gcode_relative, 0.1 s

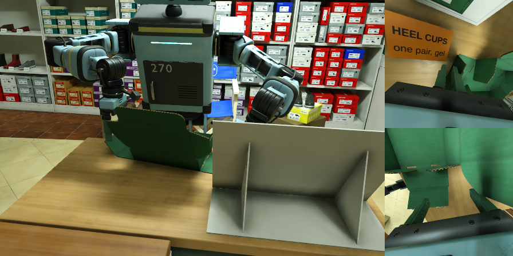R 528 -124 95, 3 0 -100, 100 -6 3, 97. L 574 277 41, 0 -38 -93, -2 -93 38, 14. Base. Camera 1448 229 494, -92 -10 -37, -11 99 2

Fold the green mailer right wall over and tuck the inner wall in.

T1 G91 G1 X0.4 Y0.0 Z-3.7 A0.1 B0.1 C0.0 S76.0
T2 G91 G1 X0.0 Y0.0 Z0.0 A0.0 B0.0 C0.0 S14.2
